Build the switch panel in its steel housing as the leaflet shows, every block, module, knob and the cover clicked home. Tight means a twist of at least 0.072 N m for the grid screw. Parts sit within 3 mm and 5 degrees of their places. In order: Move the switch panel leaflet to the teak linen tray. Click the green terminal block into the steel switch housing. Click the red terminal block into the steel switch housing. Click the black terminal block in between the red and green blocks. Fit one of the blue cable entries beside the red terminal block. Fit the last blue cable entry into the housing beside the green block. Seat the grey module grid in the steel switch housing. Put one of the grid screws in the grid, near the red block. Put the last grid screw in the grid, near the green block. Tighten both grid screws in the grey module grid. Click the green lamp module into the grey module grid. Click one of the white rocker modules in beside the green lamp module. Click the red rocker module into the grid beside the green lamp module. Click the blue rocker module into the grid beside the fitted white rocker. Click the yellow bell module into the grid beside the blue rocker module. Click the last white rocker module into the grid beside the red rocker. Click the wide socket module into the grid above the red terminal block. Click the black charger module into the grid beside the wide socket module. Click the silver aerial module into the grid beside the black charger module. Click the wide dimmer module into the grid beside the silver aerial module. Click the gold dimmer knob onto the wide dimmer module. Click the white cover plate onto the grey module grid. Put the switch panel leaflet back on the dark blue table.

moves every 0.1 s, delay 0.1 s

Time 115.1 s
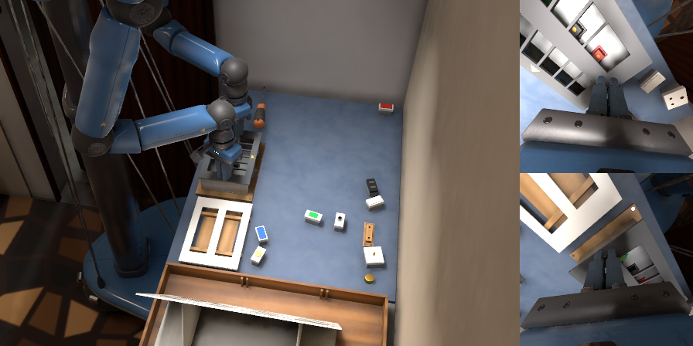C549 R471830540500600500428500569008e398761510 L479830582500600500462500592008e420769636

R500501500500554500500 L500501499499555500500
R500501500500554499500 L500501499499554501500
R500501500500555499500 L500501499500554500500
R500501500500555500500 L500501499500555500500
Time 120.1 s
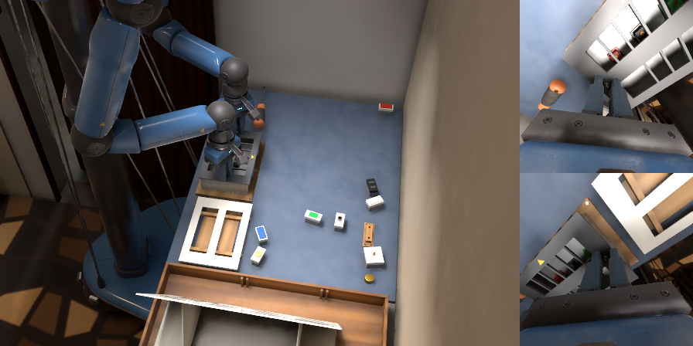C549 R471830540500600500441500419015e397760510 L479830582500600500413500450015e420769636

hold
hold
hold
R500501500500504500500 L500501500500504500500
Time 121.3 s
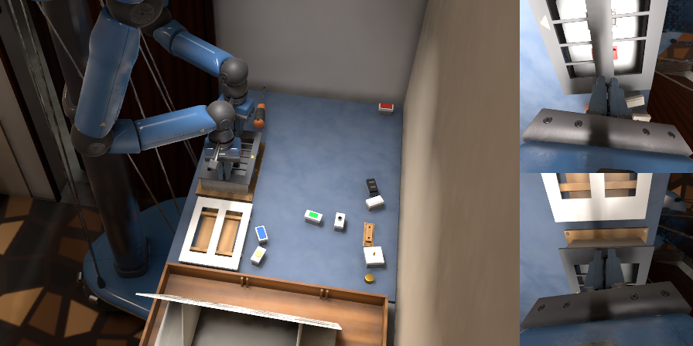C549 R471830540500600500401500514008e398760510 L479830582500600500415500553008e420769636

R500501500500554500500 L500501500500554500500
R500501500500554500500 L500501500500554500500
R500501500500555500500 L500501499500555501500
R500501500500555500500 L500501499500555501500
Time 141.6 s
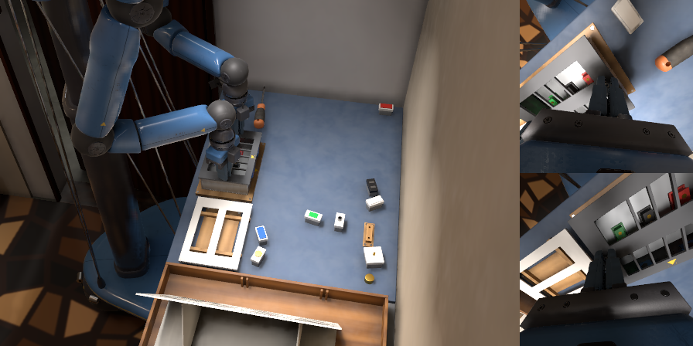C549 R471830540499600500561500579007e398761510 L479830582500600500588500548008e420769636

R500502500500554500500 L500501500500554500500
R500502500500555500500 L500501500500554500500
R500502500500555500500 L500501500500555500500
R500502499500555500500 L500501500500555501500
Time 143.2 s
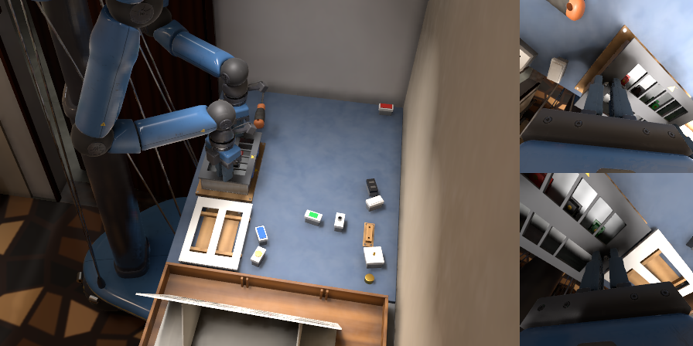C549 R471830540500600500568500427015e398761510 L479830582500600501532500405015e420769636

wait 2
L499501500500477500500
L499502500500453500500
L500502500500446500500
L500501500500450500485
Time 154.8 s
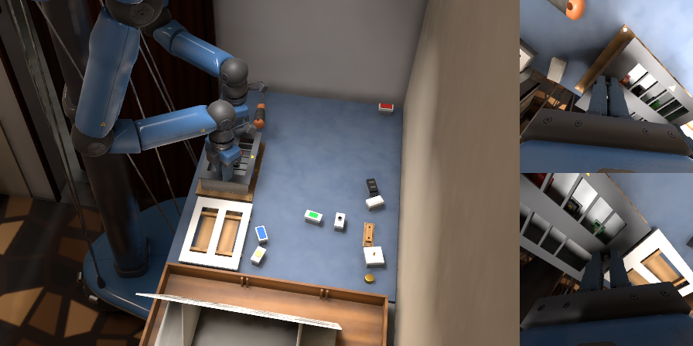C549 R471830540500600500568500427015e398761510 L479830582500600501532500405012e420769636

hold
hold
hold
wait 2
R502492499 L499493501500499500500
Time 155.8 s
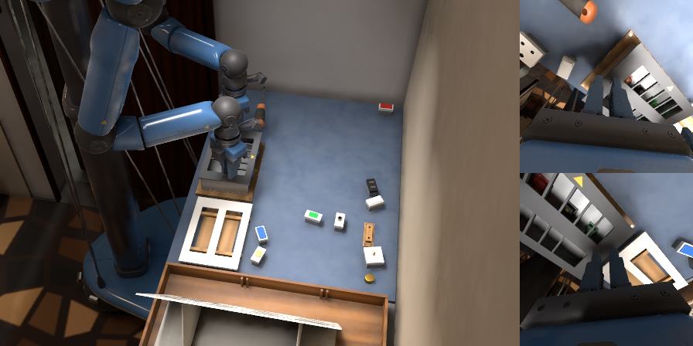C549 R477824536500600500571500430015e399762514 L479825587500600500540500408015e418768638

R548497479500490500500 L499503544500483500500
R550499477499490500500 L499506545500482500500
R550501476499490500500 L499507545500482500500
R550503476500490500500 L499507541501483500500
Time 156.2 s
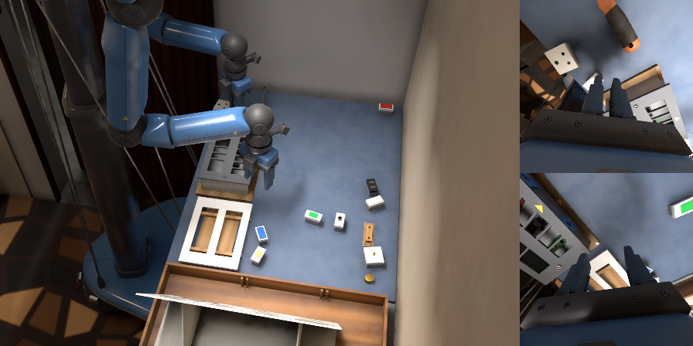C549 R498822527500600500581501441055e415767524 L479826607500600499562500422015e408767641

R550505476500490500500 L498506535501485500500
R549506477499490499500 L499505526501489500500
R548507478499491499500 L500504518501493500500
R542510481499492500500 L500503510
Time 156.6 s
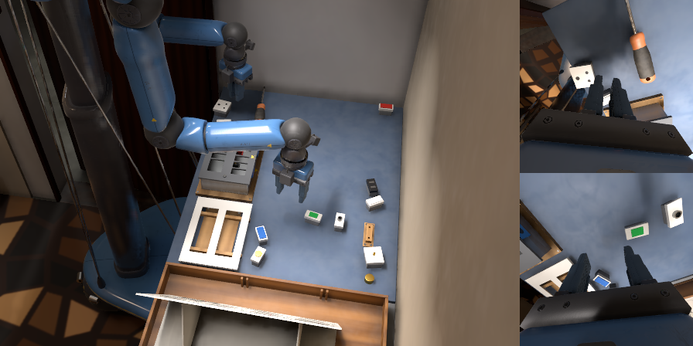C549 R519824516500600501589501454055e437769524 L478828620500600500576500436015e401765637

R533512484500493500500 L500502503500499500500
R519514491500496499500
R508515496
R502510499
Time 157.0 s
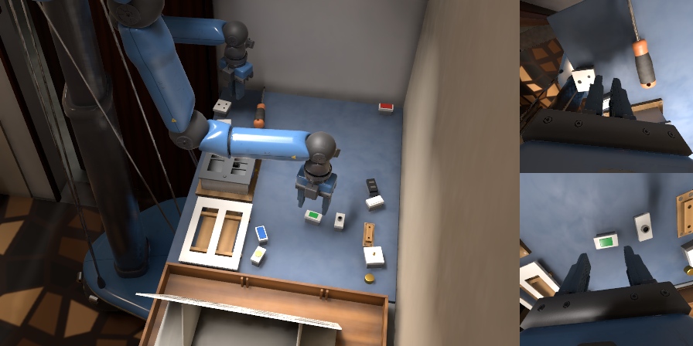C549 R531830510499600501592501461055e452767522 L479828622500600500578500437015e400765637

hold
hold
R500501501500499500500 L500501500
hold
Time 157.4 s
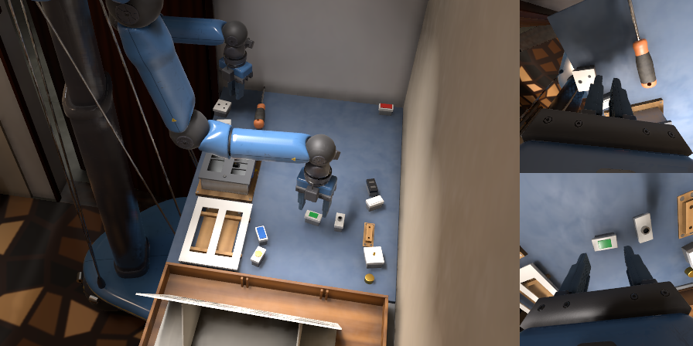C549 R531831510500600500592500461055e453767521 L478828622500600500578500437015e400765637

R500501500500500500500
R500503501
R500513504
R501522506
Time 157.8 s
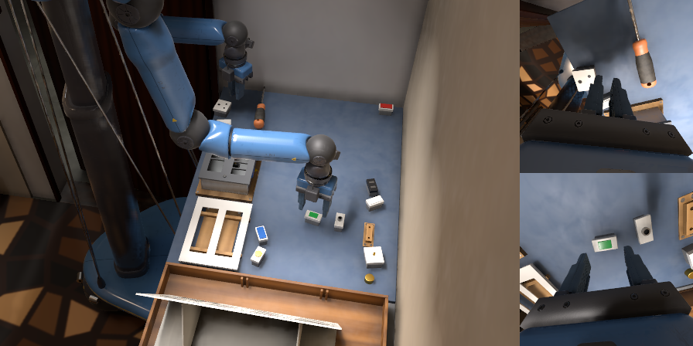C549 R532832510500600500592500462055e453767522 L478828622500600500578500437015e400765637

R501523505
R501518502
R501512500
R500508499
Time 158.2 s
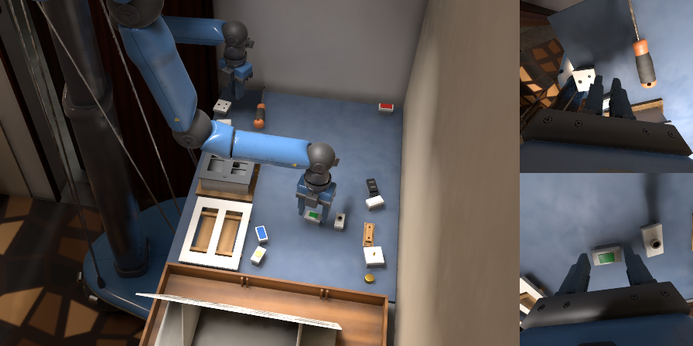C549 R532840512499600500592501462055e455766522 L478828622500600500578500437015e400765637

hold
hold
R500501500500500500479
hold
hold
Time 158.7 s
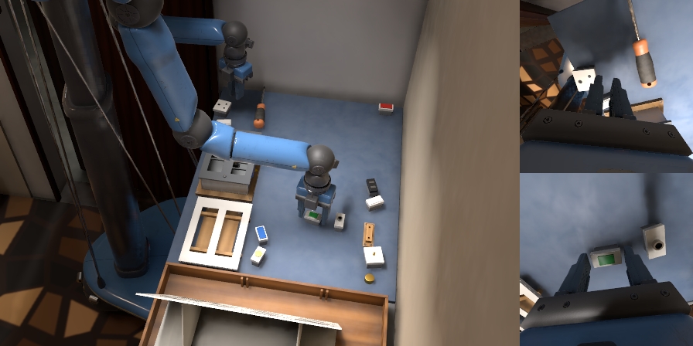C549 R532842512500600500592501462055e455766522 L478828622500600500578500437015e400765637

hold
hold
hold
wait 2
R500488500
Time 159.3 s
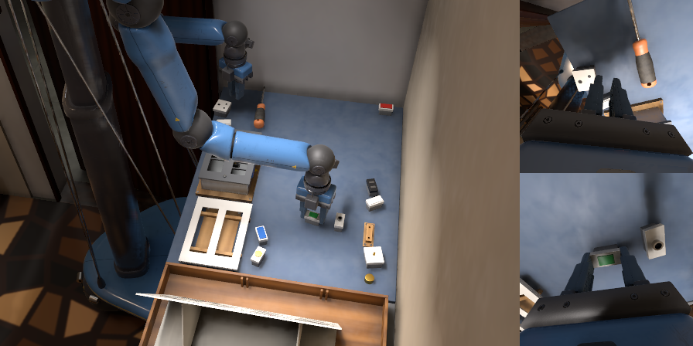C549 R532842512500600500592501462044e455766522 L478828622500600500578500437015e400765637

R499476501
R494475506
R488479513500499500500
R477482523500497500500
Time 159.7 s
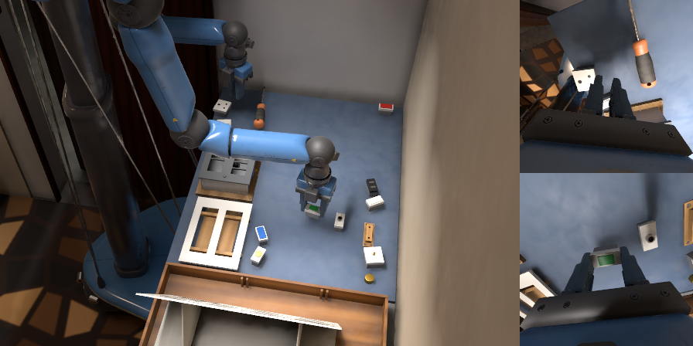C549 R531833513500600500592500462044e452767522 L478828622500600500578500437015e400765637

R467483533500496501500
R463485538500495501500
R462487539500495500500
R461489539501495500500
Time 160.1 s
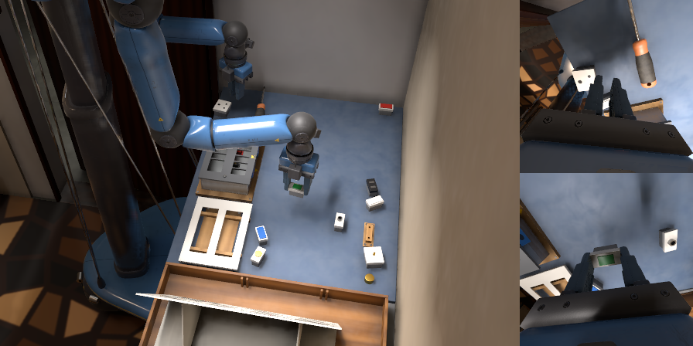C549 R519825526500600499594500467044e439769525 L478828622500600500578500437015e400765637

R461490539501495501500
R461492540501495501500
R461493540501495501500
R462495539501496500500
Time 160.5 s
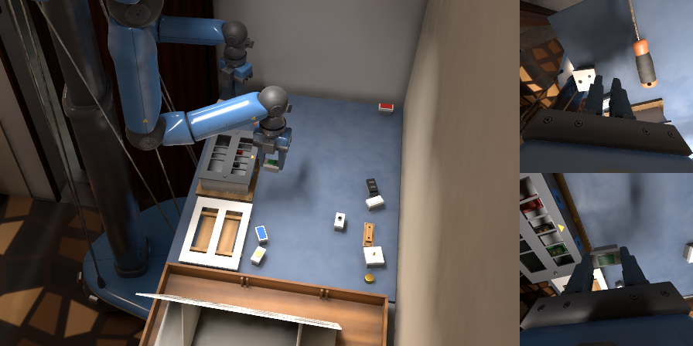C549 R502820544500600500597500474044e425769522 L478828622500600500578500437015e400765637

R464498536501496500500
R471502529501496501500
R479507522
R489513513500499501500
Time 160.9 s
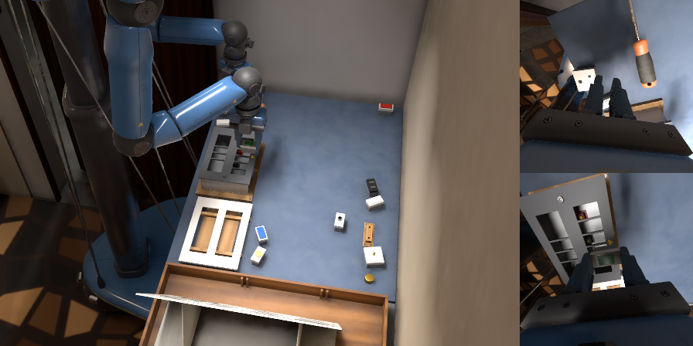C549 R487818559500600500598500481044e420768516 L478828622500600500578500437015e400765637

R496516505
R499511501
hold
hold
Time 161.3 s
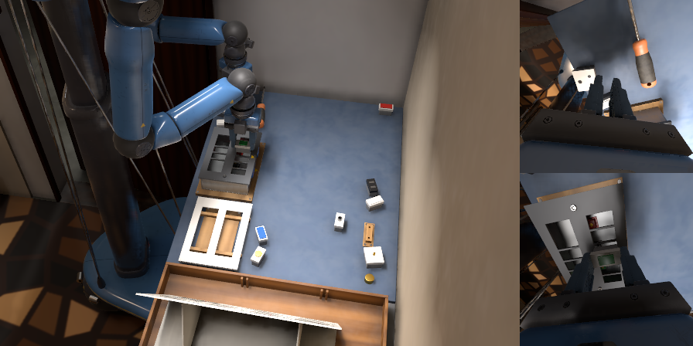C549 R484823562499600500598501481044e420767515 L478828622500600500578500437015e400765637

hold
R500502500
R500504500
R500506500
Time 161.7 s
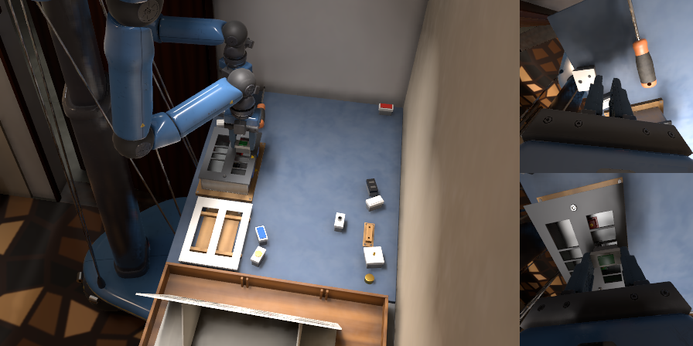C549 R484823562499600500598501481044e420767515 L478828622500600500578500437015e400765637

R500506500
R500506500
R500506500
R500506500
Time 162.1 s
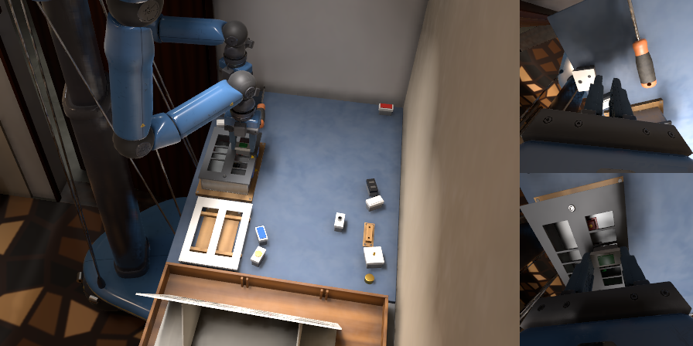C549 R484825562499600500598501481044e420767515 L478828622500600500578500437015e400765637

R500506500
R500506500
R500507500
R500507500
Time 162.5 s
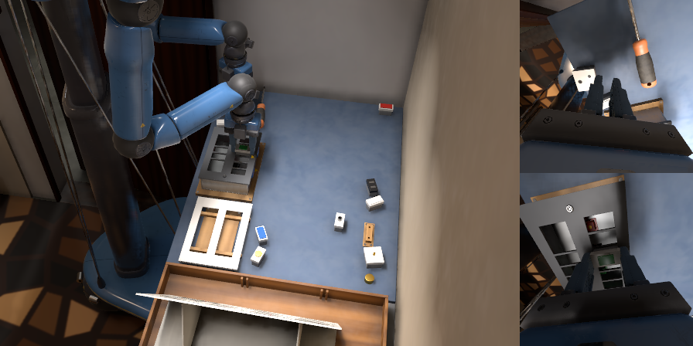C549 R484828562499600500598501481044e420767515 L478828622500600500578500437015e400765637

R500506500
R500506500
R500506500
R500507500
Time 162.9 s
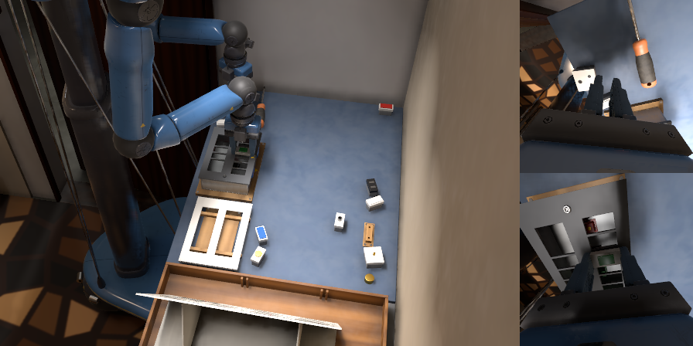C549 R484830562499600500598501481044e420767515 L478828622500600500578500437015e400765637

R500509500
R500512500500499500500
R500513500
R500501500500500500500
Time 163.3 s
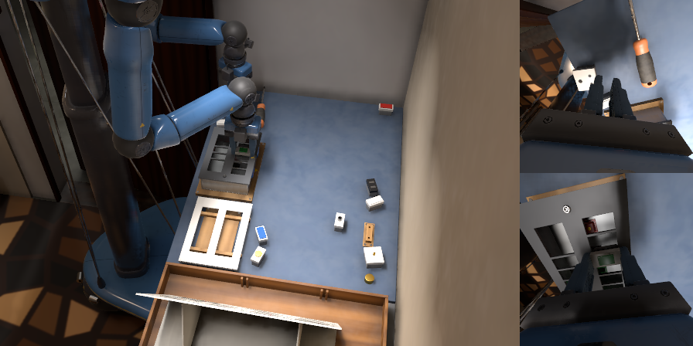C549 R484830562499600500598501482044e420767515 L478828622500600500578500437015e400765637

hold
hold
hold
hold
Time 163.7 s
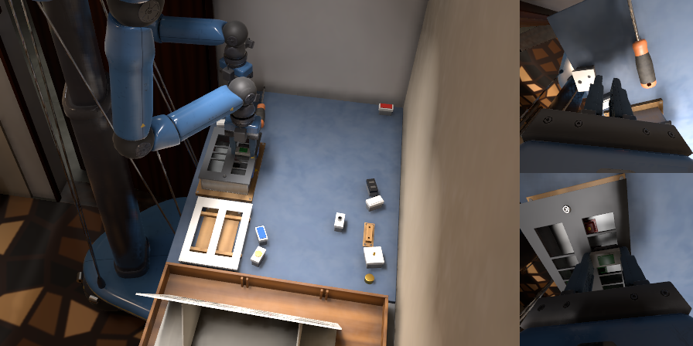C549 R484830562499600500598501481044e420768515 L478828622500600500578500437015e400765637

hold
R500502500500500499510
R500503500500500499509
hold
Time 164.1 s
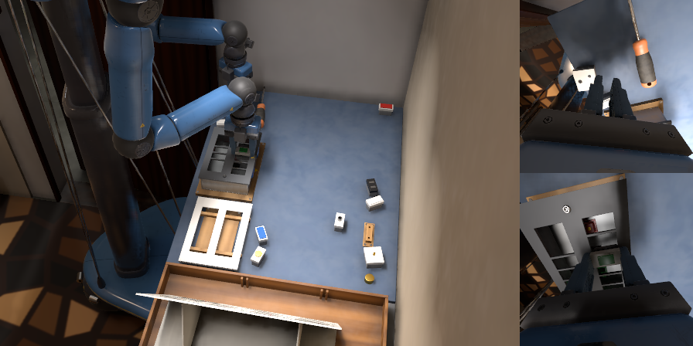C549 R484830562500600500598500481044e420767515 L478828622500600500578500437015e400765637

hold
hold
R500503500
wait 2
R499492498 L496501492500492500540
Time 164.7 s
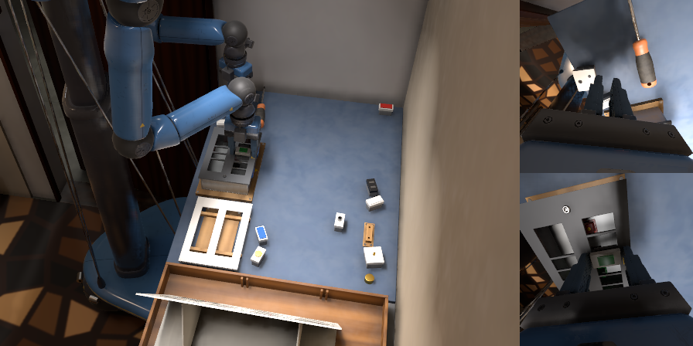C549 R484830562500600500598500481053e420767515 L478828622500600500578500437015e400765637

R499480494 L492501483500483500500
R500471481500499500500 L489500477500478500500
R499467469 L488499474500476500500
R498468464 L487500473500475500500
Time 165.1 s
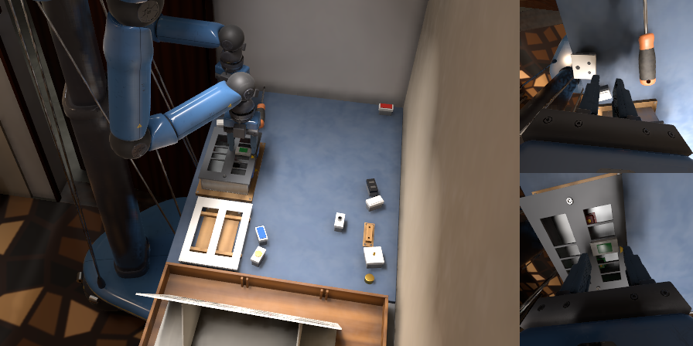C549 R484822558500600500598500482053e417767514 L475828616500600500589500455031e399765640

R498472466 L487501474500475500500
R499480474 L489503478499478500500
R500487483 L491505482499481500500
R500494491 L494508488499488500500
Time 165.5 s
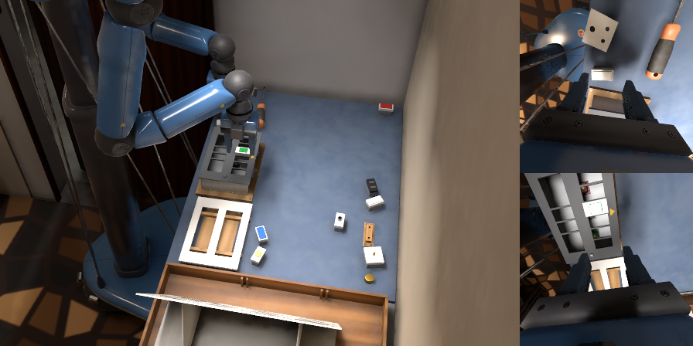C549 R483809544500600501598500482053e410765515 L470828604500600500599500490055e402765646

L498511494499494500500
L499508498
L500503499
hold
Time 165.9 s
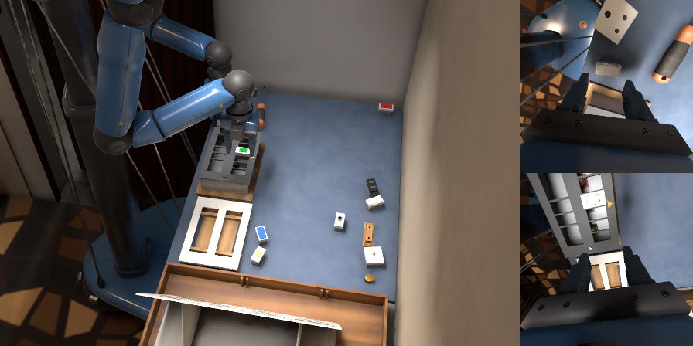C549 R483808542500600500598500482053e409765516 L468831601500600499600500502055e403765648

hold
hold
L500513503
L501524506501501500500
L501523505
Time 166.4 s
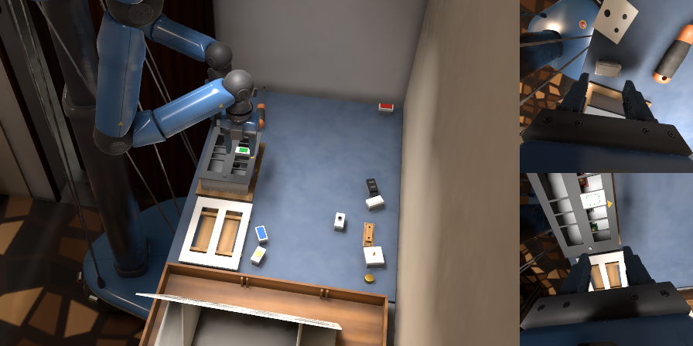C549 R483808542500600500598500482053e409765516 L468833601500600499600500502055e403765647

L500518501
L500512500
L500508500
hold
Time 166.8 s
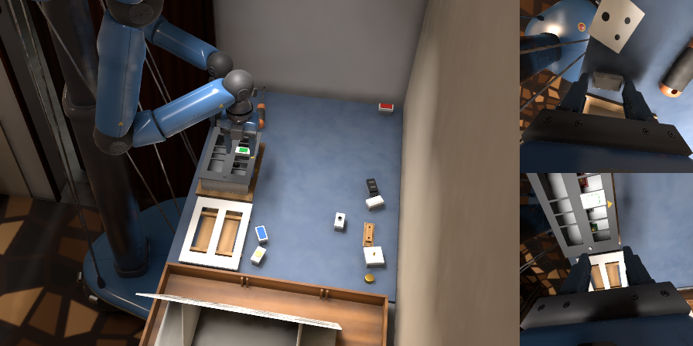C549 R483808542500600500598500482053e409765516 L468841603500600500600500501055e404765646

hold
L501501500500500500480
hold
L500501500
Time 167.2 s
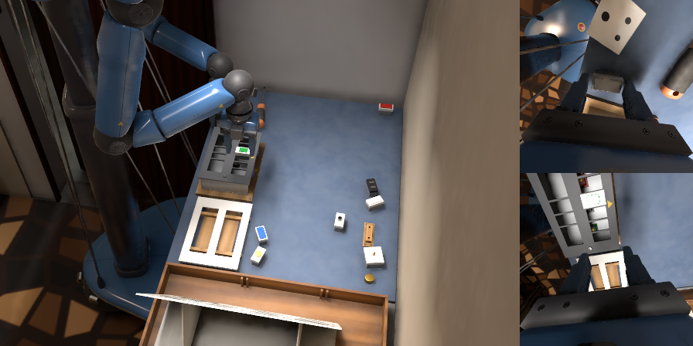C549 R483808542500600500598500482053e409765516 L468842603500600500600500501055e404765646

hold
hold
hold
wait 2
L500491502500497500500
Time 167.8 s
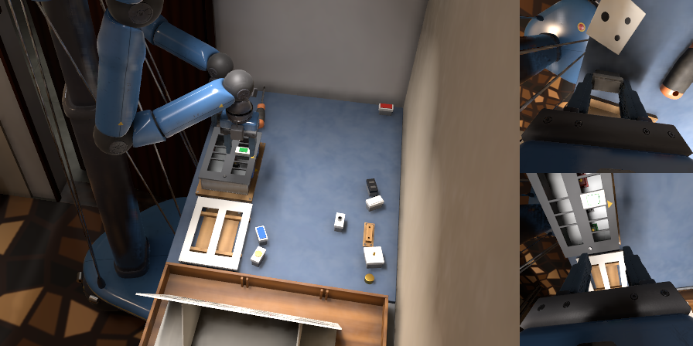C549 R483808542500600500598500482053e409765516 L468842603500600500600500501044e404765646

L501480505500494500500
L502476511500486500500
L503475516500479501500
L503476520500476501500
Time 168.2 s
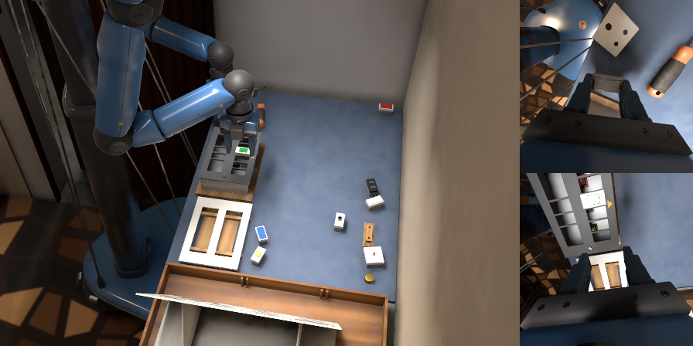C549 R483808542500600500598500482053e409765516 L469833606500600500599500517044e401765646

L504477521501475500500
L505478521501474500500
L504479520500474500500
L504481518500477500500
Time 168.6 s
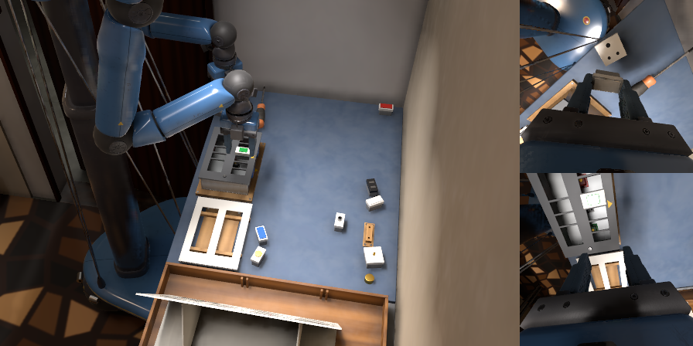C549 R483808542500600500598500482053e409765516 L471822615500600499584500554044e396764643

L503483516501481500500
L502488512501485500500
L502493508500490500500
L501497504500495500500
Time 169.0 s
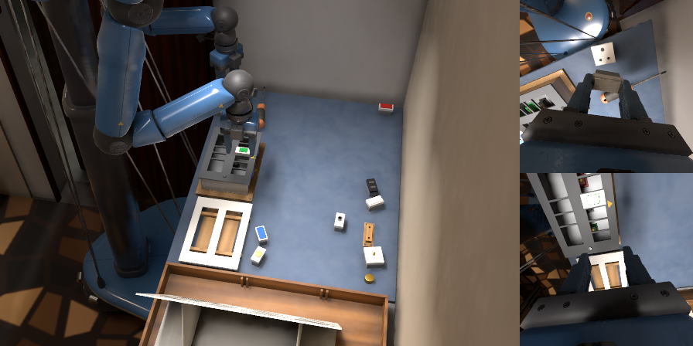C549 R483808542500600500598500482053e409765516 L472815621500600500568500573044e394763639

hold
hold
B500500499
B499500492
B498501480
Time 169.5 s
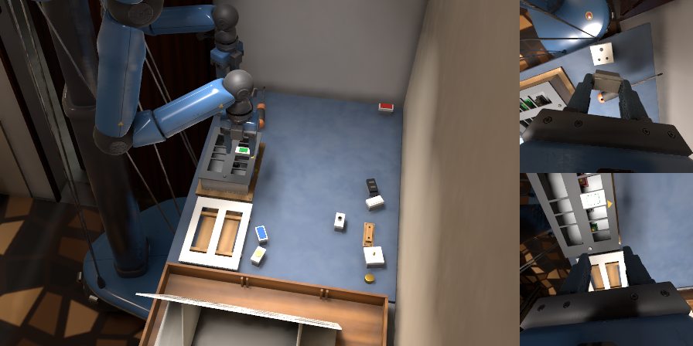C549 R483808542500600500598500482053e409765516 L472814622500600500565500576044e394763638

B497503466
B495504453
B494504443
B494505435
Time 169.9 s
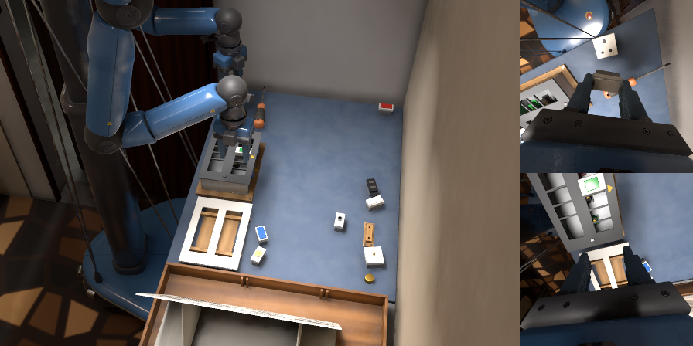C549 R478808536500600500596500473053e401765517 L475814617500600500572500569044e399763640

B493506430
B493506428
B493505429
B494505433
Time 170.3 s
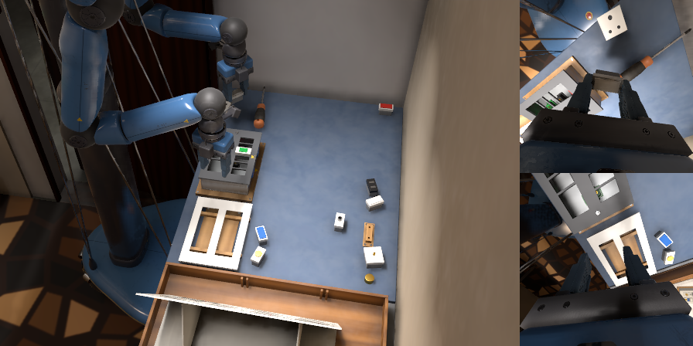C549 R464808525500600500588500453053e386765522 L479814604500600500585500552044e409763643

B494505440
B495504451
B496502463
B498501476
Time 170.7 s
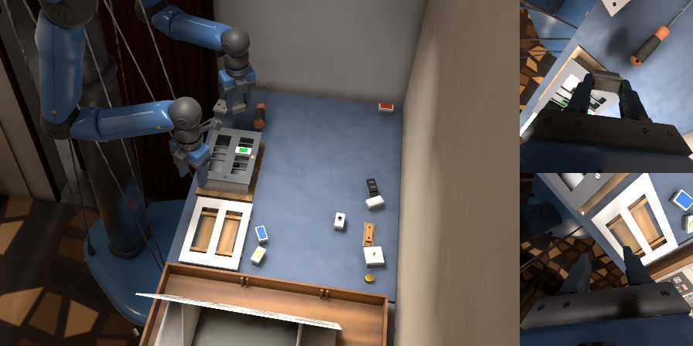C549 R453808518500600500579500439053e374765529 L480814594500600500593500537044e419763644

B499501489
B500501491
L501501500 B501502480
B502504466
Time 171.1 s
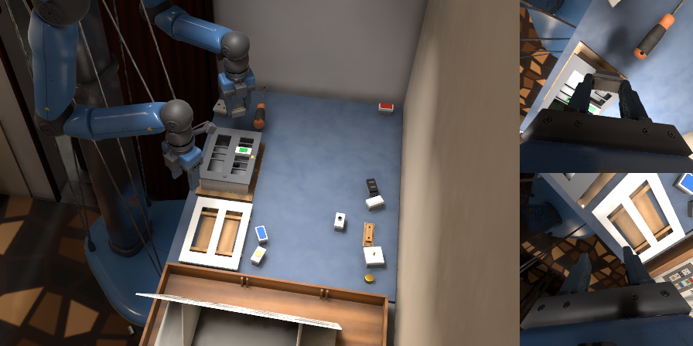C549 R447808516500600500575500434053e371765532 L480814589500600500595500531044e422763644

B503506453
B504507443
B504507435
B504507430
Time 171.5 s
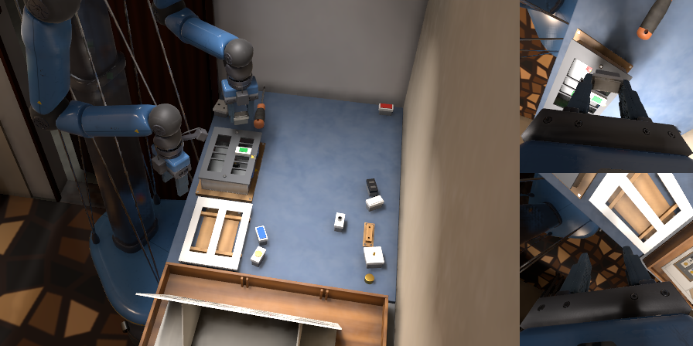C549 R440808512500600500565500424053e366765538 L483814580500600500598500518044e432763642

B504508428
B504508430
B504507436
R500501500 B504506444
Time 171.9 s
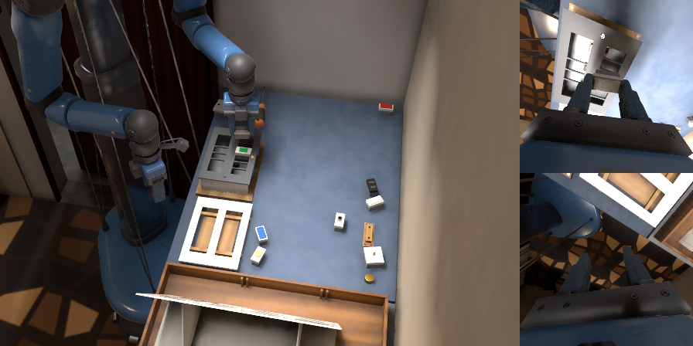C549 R427808507500600500547500412053e360765549 L483814565500600500600500496044e447763636

B503505454
B502503467
B501502482
hold
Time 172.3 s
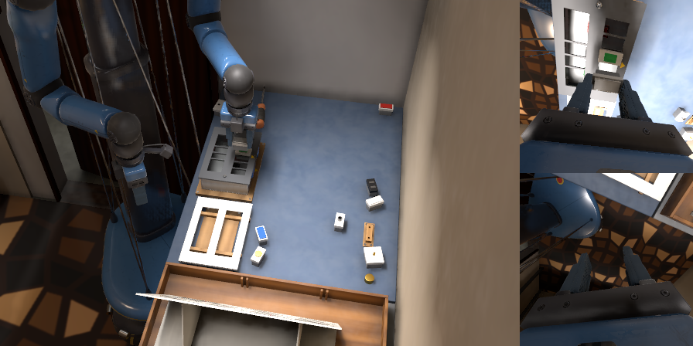C549 R418808506500600500534500406053e358765557 L482814555500600500598500482044e456763630

hold
hold
hold
hold
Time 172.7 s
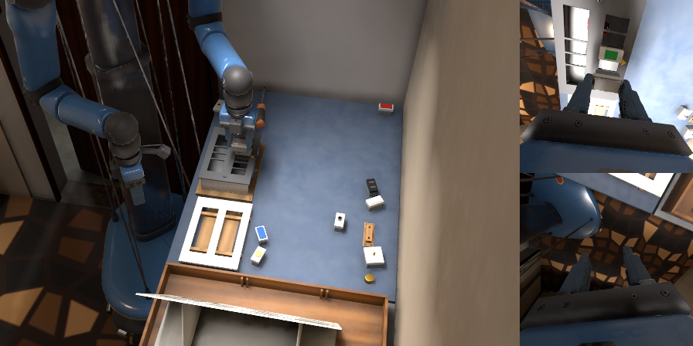C549 R417808506500600500533500406053e358765557 L482814554500600500598500481044e457763630

L502510501
L503518503500499500500
L502518502
L501515501
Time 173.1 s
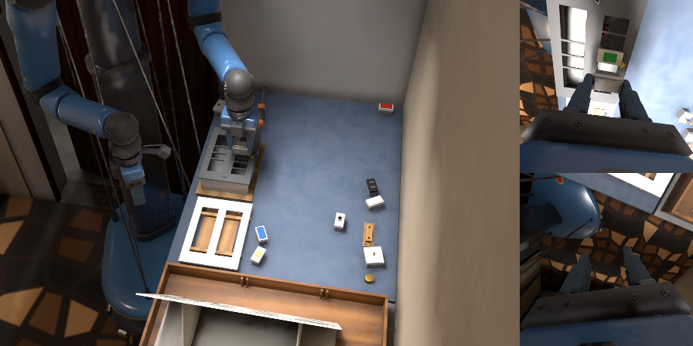C549 R417808506500600500533500406053e358765557 L482817555500600500598500481044e456763630

L500509501
hold
L500501500
hold
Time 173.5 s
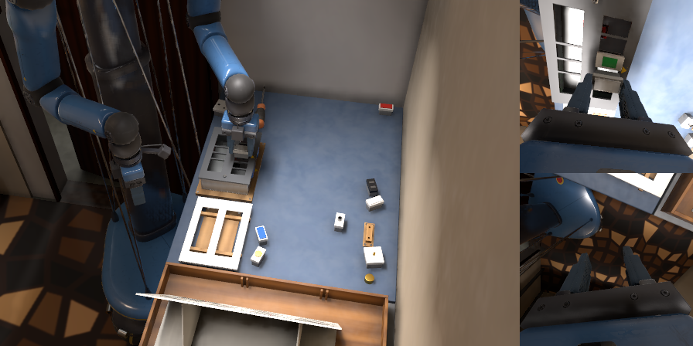C549 R417808506500600500533500406053e358765557 L483822555500600500598500482044e456763631

hold
L500502500
L500504500
L500506500
L500507500
L500507500
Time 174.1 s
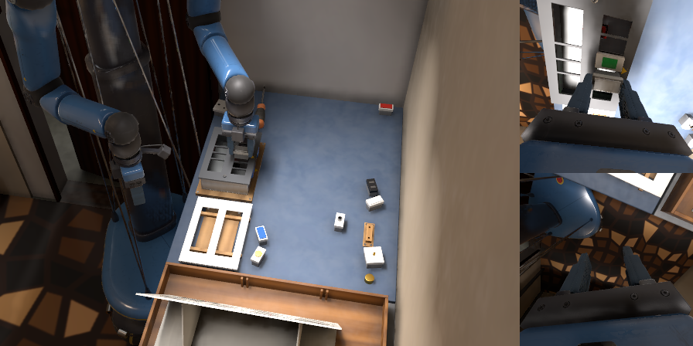C549 R417808506500600500533500406053e358765557 L483823555500600500598500482044e456763631

L500506500
L500506500
L500506500
L500506500
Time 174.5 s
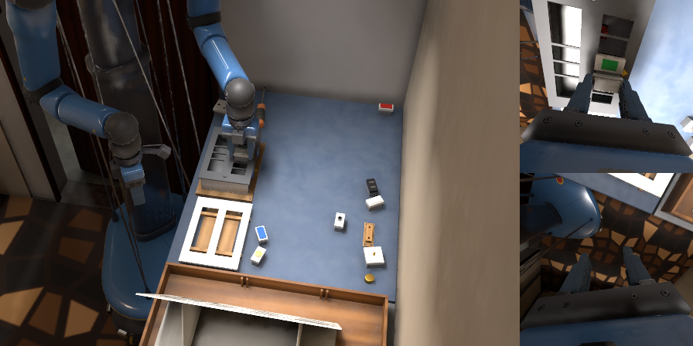C549 R417808506500600500533500406053e358765557 L483826555500600500598500482044e456763631

L500506500
L500506500
L500506500
L500506500
